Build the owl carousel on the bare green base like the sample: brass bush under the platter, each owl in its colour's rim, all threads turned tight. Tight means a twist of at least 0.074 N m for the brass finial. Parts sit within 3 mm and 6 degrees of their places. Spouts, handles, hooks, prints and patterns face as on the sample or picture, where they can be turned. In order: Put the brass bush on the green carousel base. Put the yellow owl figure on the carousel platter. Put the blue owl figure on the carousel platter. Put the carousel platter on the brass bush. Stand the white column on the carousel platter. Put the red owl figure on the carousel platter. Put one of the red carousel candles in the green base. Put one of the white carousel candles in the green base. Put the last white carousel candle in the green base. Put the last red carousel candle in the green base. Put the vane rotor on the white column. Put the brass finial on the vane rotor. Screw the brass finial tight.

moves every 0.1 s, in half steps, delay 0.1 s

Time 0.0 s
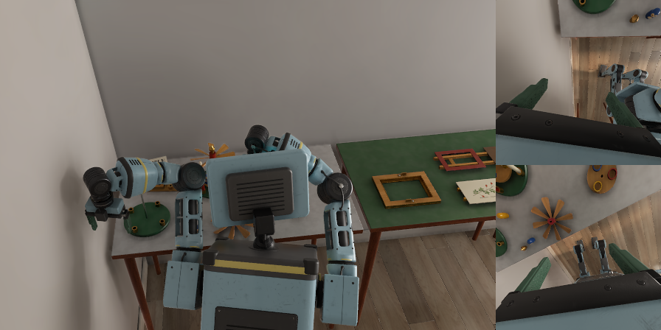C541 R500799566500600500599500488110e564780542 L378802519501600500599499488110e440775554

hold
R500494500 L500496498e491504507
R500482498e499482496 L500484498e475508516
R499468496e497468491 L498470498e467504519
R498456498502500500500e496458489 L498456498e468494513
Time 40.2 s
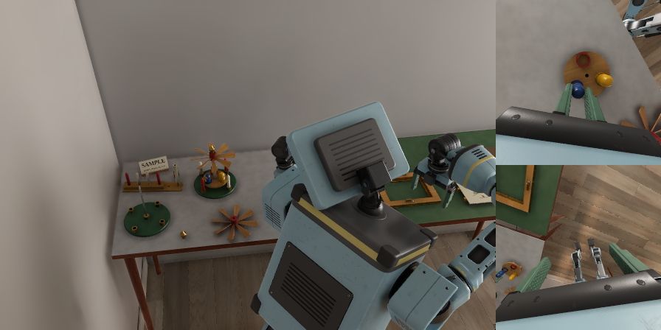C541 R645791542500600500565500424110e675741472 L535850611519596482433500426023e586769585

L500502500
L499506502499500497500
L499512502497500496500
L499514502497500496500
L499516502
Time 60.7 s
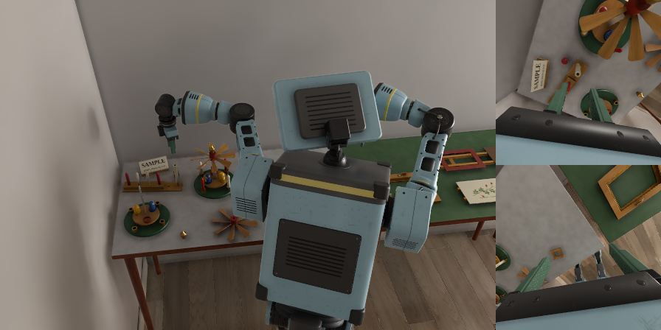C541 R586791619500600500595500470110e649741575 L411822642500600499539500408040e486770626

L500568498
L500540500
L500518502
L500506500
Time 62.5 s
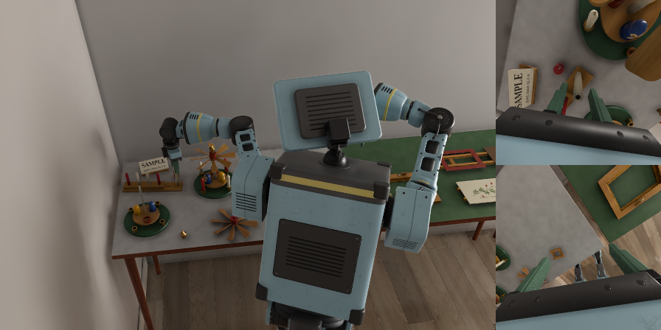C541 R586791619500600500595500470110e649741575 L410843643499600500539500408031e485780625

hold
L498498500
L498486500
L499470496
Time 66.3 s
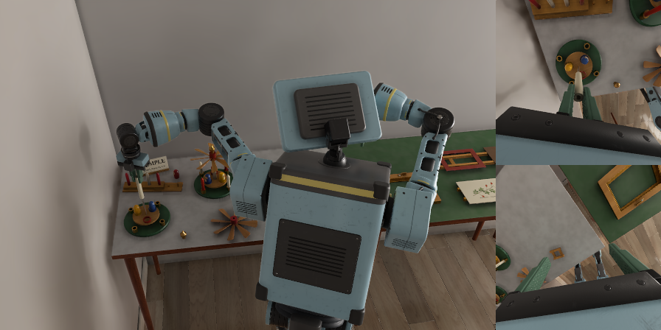C541 R586791619500600500595500470110e649741575 L385817590500600500596500470016e457761616

L500582500
L500572500
L500560500
L500540498
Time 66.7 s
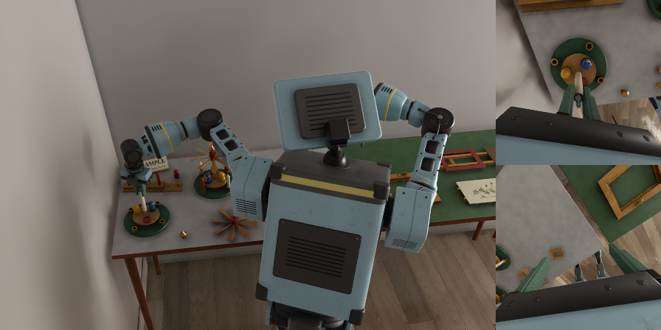C541 R586791619500600500595500470110e649741575 L385833591500600500596500470016e456767616

L500522498
L500510500
hold
L500502500
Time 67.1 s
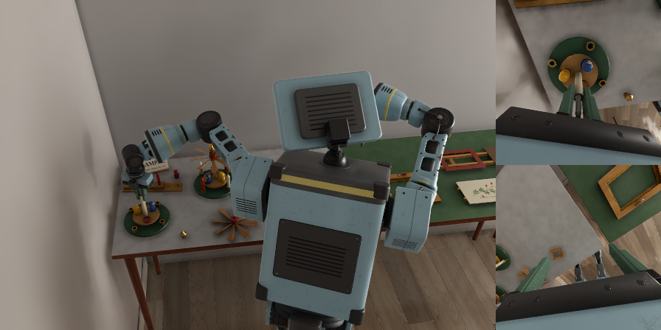C541 R586791619500600500595500470110e649741575 L385836590500600500596500470016e456768616

hold
hold
L500502500500500500518
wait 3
L503500507500502498514
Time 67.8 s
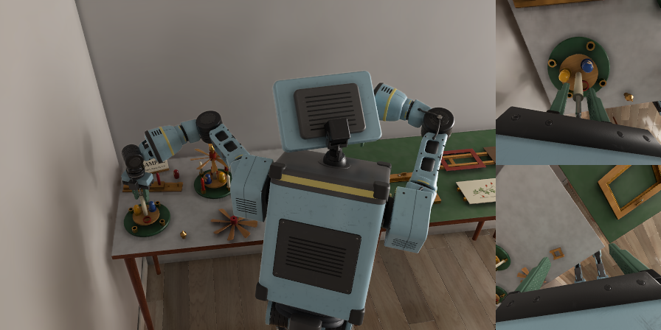C541 R586791619500600500595500470110e649741575 L385837590500600500596500470034e456768616

L507500519502508498500
L514502545504516499500
L523504573507526497500
L533504597509536496500
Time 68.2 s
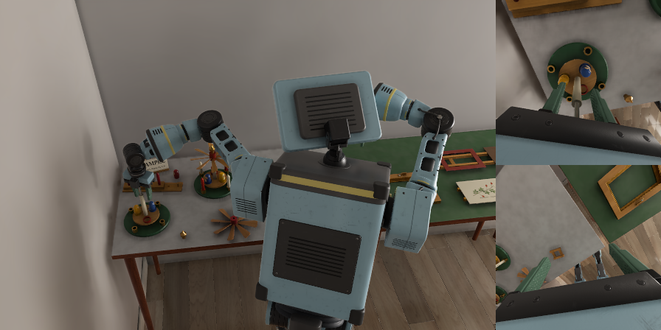C541 R586791619500600500595500470110e649741575 L387837597501600502593500462048e460767618

L538504615511544494500
L543506623512546492500
L543506623512548490500
L543506622512548490500
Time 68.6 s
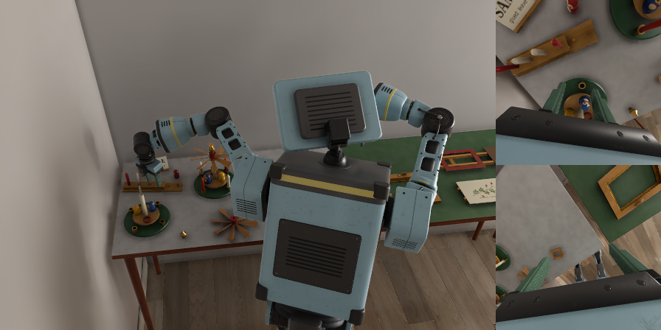C541 R586791619500600500595500470110e649741575 L395838622508599508575499434048e466766620

L543506622510546490500
L541514613508542489500
L536530596508536489500
L525544567506528491500
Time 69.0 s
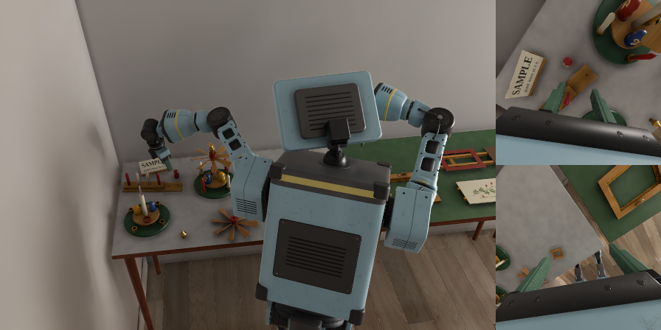C541 R586791619500600500595500470110e649741575 L404840645518598510552499415048e466768620

L515554541503516494500
L507550519502506498500
L501536506502502500500
L498520500
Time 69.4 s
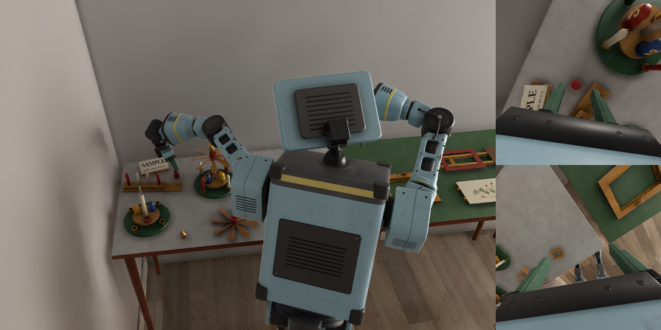C541 R586791619500600500595500470110e649741575 L408851656524597510539500408048e461777619

hold
hold
L500500500
hold
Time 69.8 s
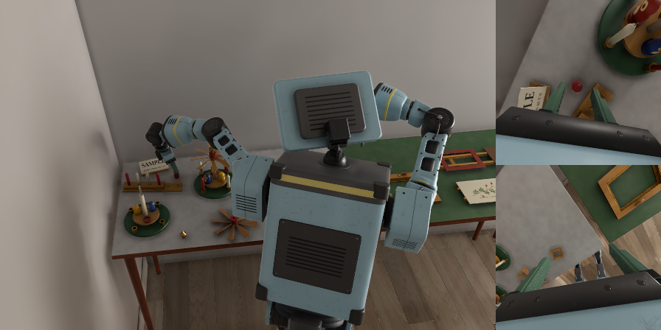C541 R586791619500600500595500470110e649741575 L407852656524597510539500408048e461777619

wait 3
L500510500
L500520500
L500530500
L500534502
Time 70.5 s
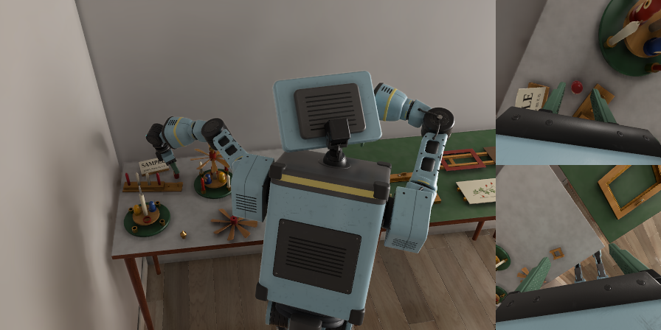C541 R586791619500600500595500470110e649741575 L407855656524597510539500408048e460780618

L500526502
L500512500
L500504500
L500502500500500500472
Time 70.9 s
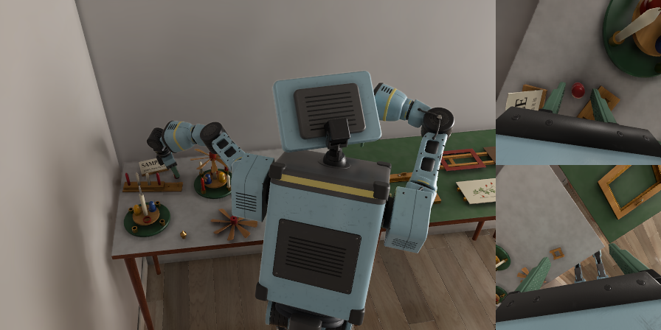C541 R586791619500600500595500470110e649741575 L407860656524597510539500408048e460782617

hold
hold
hold
L500498498
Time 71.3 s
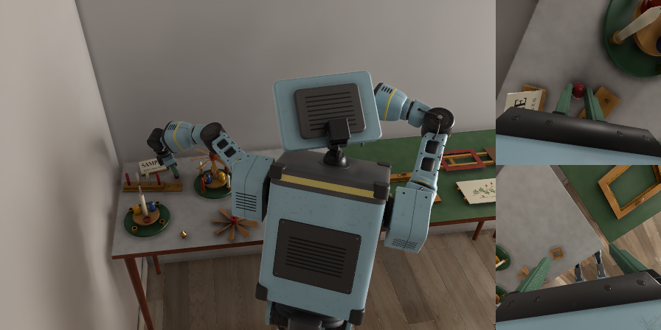C541 R586791619500600500595500470110e649741575 L407860656524597510539500408023e459782617

L499488496500498500496
L497474491500492500500
L494452475500480500500
L489432457500468500500
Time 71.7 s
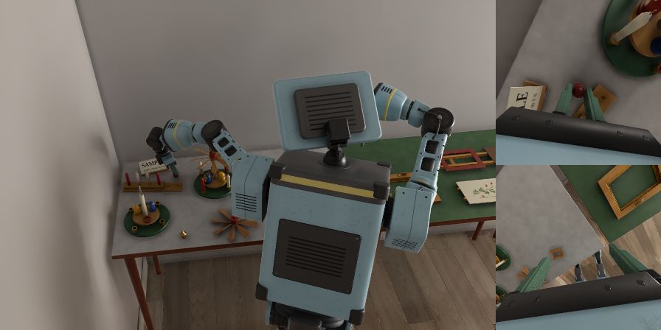C541 R586791619500600500595500470110e649741575 L407854653523597512546500411023e462777619

L483418438500454500500
L477412423500444500500
L476410417500438500500
L475410414498438498500
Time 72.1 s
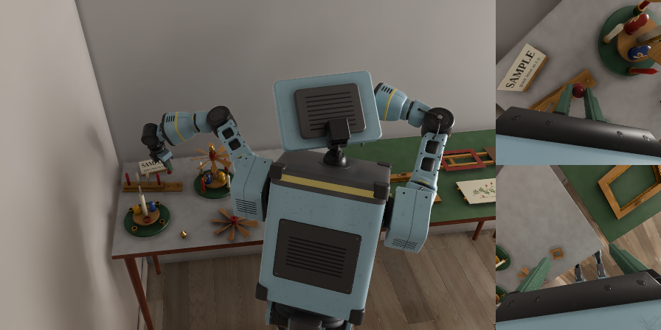C541 R586791619500600500595500470110e649741575 L402836637516597521577501436023e468762620

L475414412498438498500
L474420408500436500500
L473428402500436500500
L470438395500436500500
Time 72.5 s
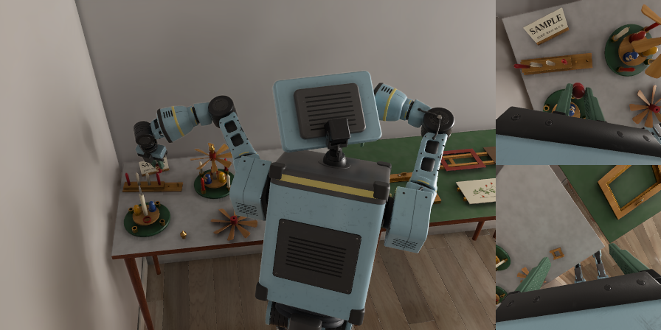C541 R586791619500600500595500470110e649741575 L397818617505596526598500479023e468751618

L468450386498436500500
L468460385498438500500
L470476393500444500500
L474496406500450500500
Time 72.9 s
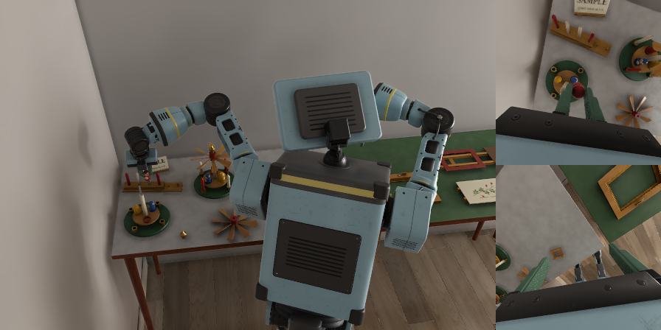C541 R586791619500600500595500470110e649741575 L390809593493596525597500525023e462748614

L482532432500462500500
L487568457500478500500
L494600479498490500500
L497616493
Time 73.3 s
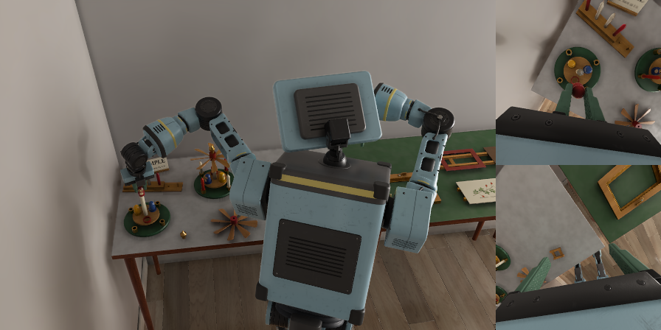C541 R586791619500600500595500470110e649741575 L387823582489597523590499544023e455753612

L498614500
L500598500
L500570500
L500544500
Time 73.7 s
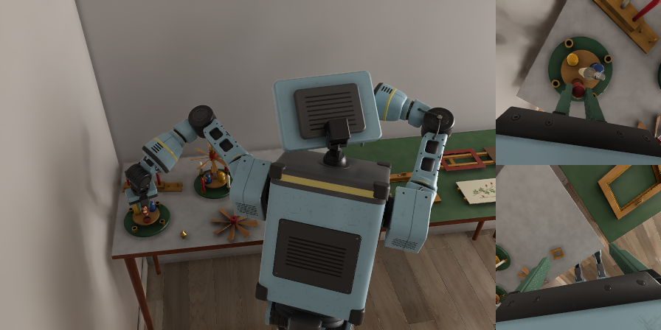C541 R586791619500600500595500470110e649741575 L387844582489597523590500544023e450759611

L502522500
L502508500
L500502500
hold
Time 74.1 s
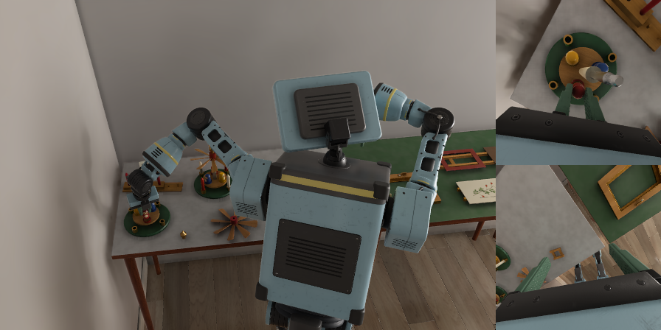C541 R586791619500600500595500470110e649741575 L387847582489597523590500544023e449760611

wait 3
L500504500504498503500
L500508500506498503500
L502514498
L502518498502500500500
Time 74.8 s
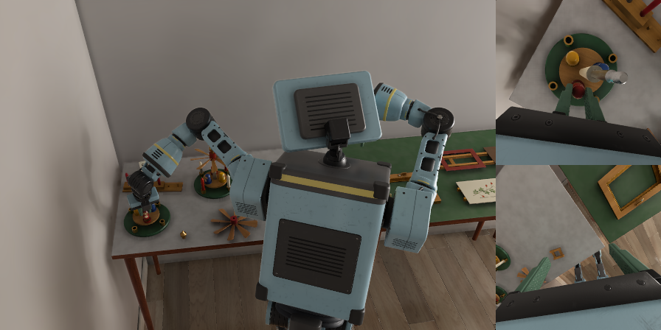C541 R586791619500600500595500470110e649741575 L387848582487596525590500545023e448761610

L500516500
L500514500
L500508500
L500504500
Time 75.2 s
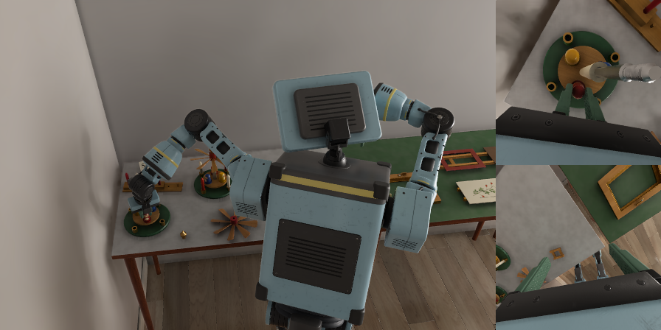C541 R586791619500600500595500470110e649741575 L388851582487596526590500544023e447762610

hold
hold
hold
L500500500500500500517
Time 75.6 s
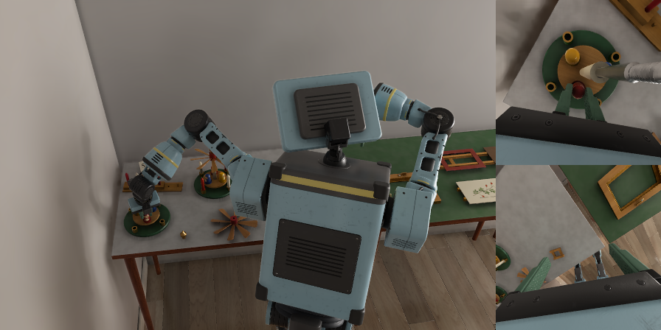C541 R586791619500600500595500470110e649741575 L388852582487596526590500544023e447762610

hold
hold
hold
L500492498
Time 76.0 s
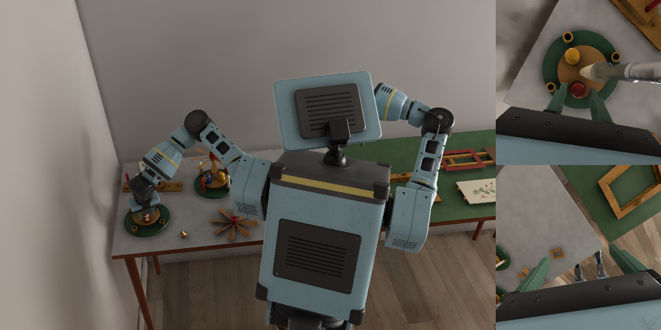C541 R586791619500600500595500470110e649741575 L388852582487596526590500544040e447762610

L503480494
L506458489
L509432483
L516418489500500500494
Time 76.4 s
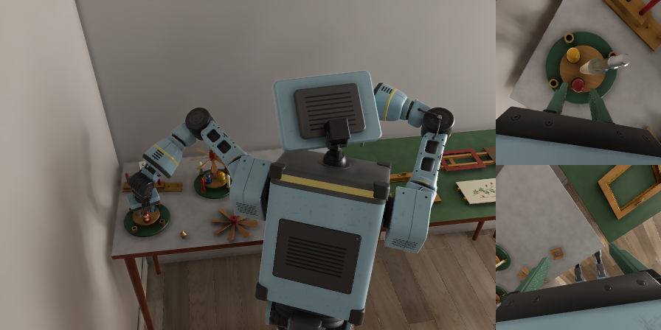C541 R586791619500600500595500470110e649741575 L389843580487596526590500544040e450758611

L526420503498498498500
L535440531494498497500
L545468565491496496500
L551492590489494494500
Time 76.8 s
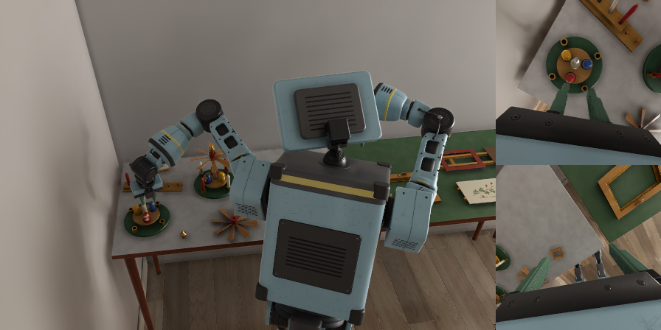C541 R586791619500600500595500470110e649741575 L396830586488597522589500546034e463754617

L553508603489494492500
L537514608487494492500
L513514610487494494500
L487512609489494494500
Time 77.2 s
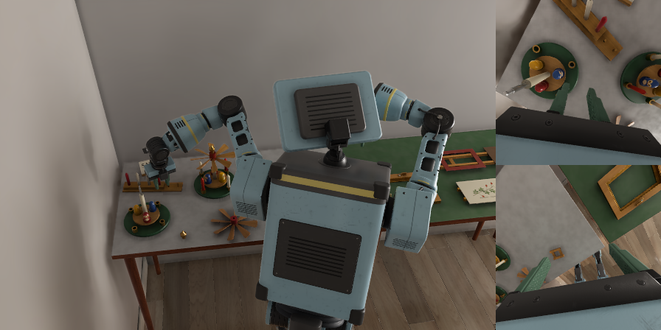C541 R586791619500600500595500470110e649741575 L404832609493599512586500550034e479757623

L462512609489494492500
L451518603489494492500
L449524592491496492500
L458528574493496495500
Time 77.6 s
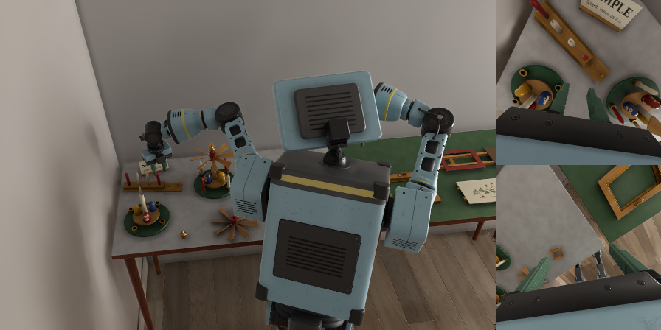C541 R586791619500600500595500470110e649741575 L394835632498600503585500553034e471766622

L470532552494496497500
L483528529
L492520511
L498512502
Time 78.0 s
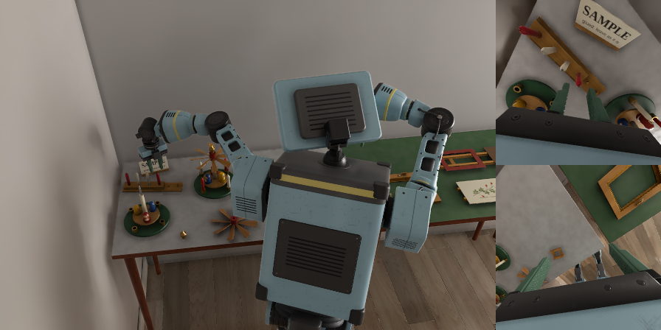C541 R586791619500600500595500470110e649741575 L390841639499600500584501555034e464772620

hold
hold
hold
hold
hold
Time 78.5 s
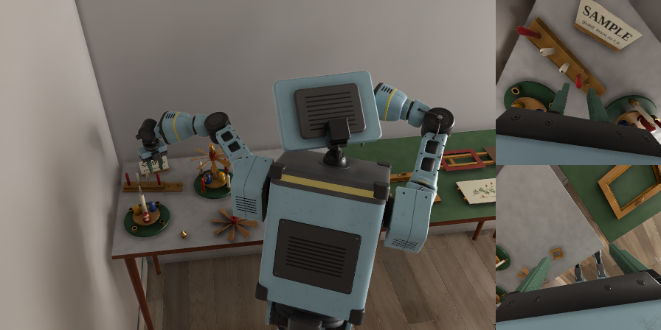C541 R586791619500600500595500470110e649741575 L390842639499600500584500555034e464772620

L502508498500500498500
L502520498
L500532498
L500542498
L500540500
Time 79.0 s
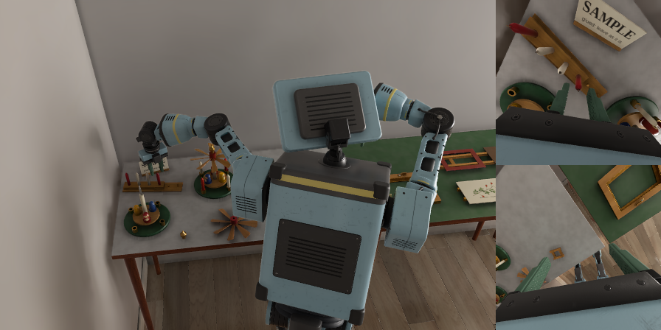C541 R586791619500600500595500470110e649741575 L391847639500600500584500555034e463775619

L500530500
L500516500
hold
hold
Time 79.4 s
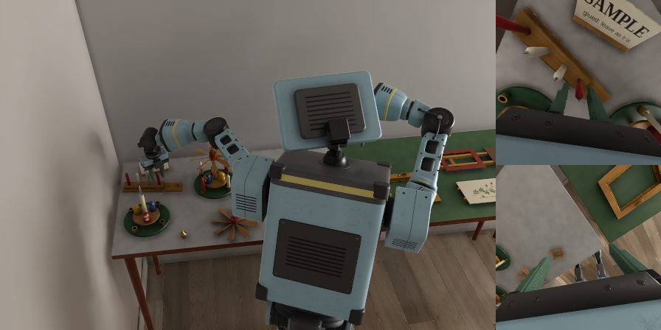C541 R586791619500600500595500470110e649741575 L391852639500600500584500555034e462778619

L500500500500500500475
hold
hold
hold
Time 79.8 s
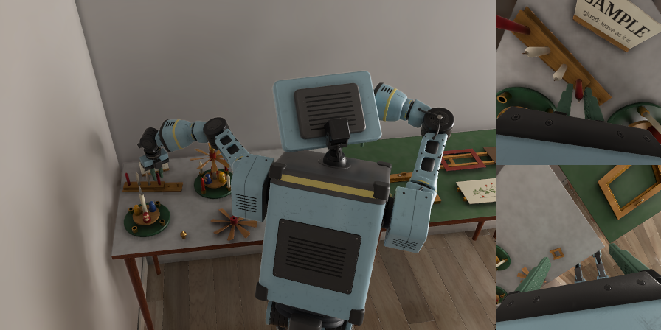C541 R586791619500600500595500470110e649741575 L391852639500600500584500555012e462778619

L500498500
L500486500
L502470500500500500497
L501450494500504500500
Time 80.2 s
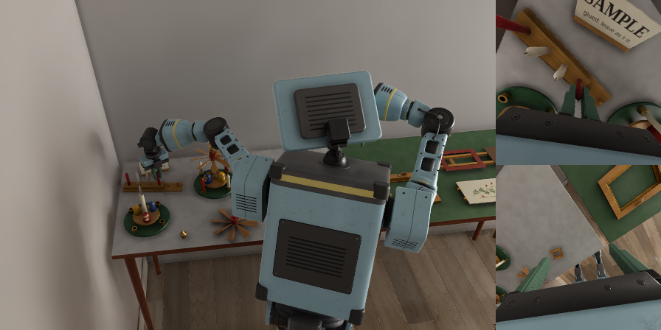C541 R586791619500600500595500470110e649741575 L390850639500600500584500555012e463776619

L501434482500510500500
L504438456498522500500
L507454428498534500500
L509482406500544500500
